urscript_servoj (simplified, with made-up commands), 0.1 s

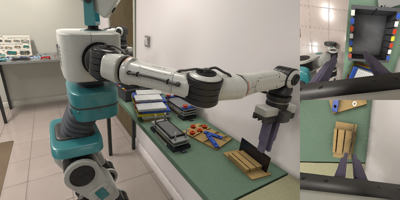R joints 80 57 -77 57 -97 91 -83, 534 -510 90, 0 0 -100, 99 -13 0, 17. L joints 89 85 -74 134 101 -101 -26, 301 335 176, 0 0 -100, 97 24 0, 91. Torso joints 346. Base. Camera -101 -857 500, 42 83 -37, 90 -44 2
right: servoj([1.4014, 0.9901, -1.3410, 1.0023, -1.6998, 1.5945, -1.4421])
right: rq_move(221)
left: servoj([1.5504, 1.4776, -1.2896, 2.3366, 1.7542, -1.7608, -0.4481])
left: rq_move(74)
set_torso([0.346])
set_base([0.000, 0.000, 0.0000])

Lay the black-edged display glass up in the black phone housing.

right: servoj([1.3600, 0.9866, -1.3446, 0.9955, -1.6983, 1.5479, -1.4445])
set_base([0.000, 0.000, -0.0002])
